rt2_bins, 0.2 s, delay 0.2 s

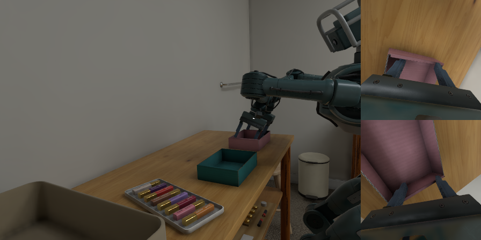R 452 -149 829, 43 -4 -90, 89 -17 43, 73. L 458 37 831, 40 19 -90, 91 3 41, 73. Base. Camera 151 1135 1113, 50 -85 -15, -86 -50 -7

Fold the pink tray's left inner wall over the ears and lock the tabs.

0 128 128 128 128 128 128 87 128 128 127 127 128 127 87 128 128 128
